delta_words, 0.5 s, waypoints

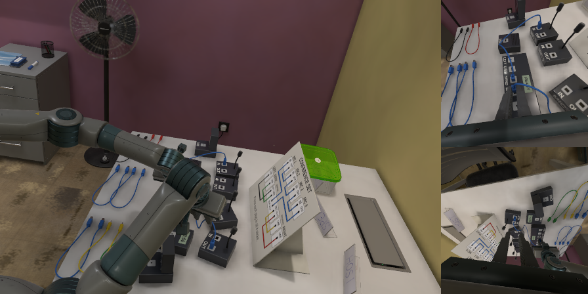R 57 663 753, 20 82 53, -93 0 36, 24. L -35 864 1115, 8 82 57, 99 0 -14, 11. Base. Camera 949, 8 51 86, 99 -15 0

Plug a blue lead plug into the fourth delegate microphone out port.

R right 0 L left 2 down 10 tipaway 0 close 11 B500500500
